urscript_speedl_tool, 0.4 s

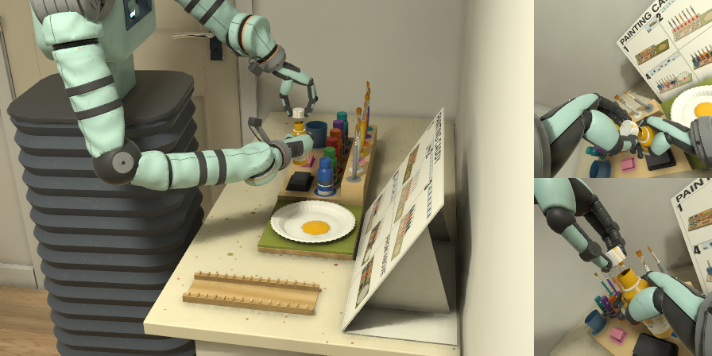R 48 624 1495, -4 16 99, 100 -1 4, 0, tips 11 44 99, 18 40 102, 4 30 99. L 50 550 1454, 1 100 2, -99 1 -13, 19, tips 13 -22 104, 20 -54 105, 5 -53 106. Base. Camera 780, -2 44 90, 100 3 0

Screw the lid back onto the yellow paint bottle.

speedl(in_tool([0.000, 0.000, 0.000, 0.00, 0.00, 0.00]), a=5) # right
rq_move(255) # right
set_thumb([0.000, 0.000, 0.000]) # right
set_index([0.000, 0.000, 0.000]) # right
set_middle([0.000, 0.000, 0.000]) # right
speedl(in_tool([0.000, 0.000, 0.034, 0.01, 0.00, 0.00]), a=5) # left
rq_move(241) # left
set_thumb([0.000, 0.000, 0.000]) # left
set_index([0.000, 0.000, 0.000]) # left
set_middle([0.000, 0.000, 0.000]) # left
set_base([0.000, 0.000, 0.000])
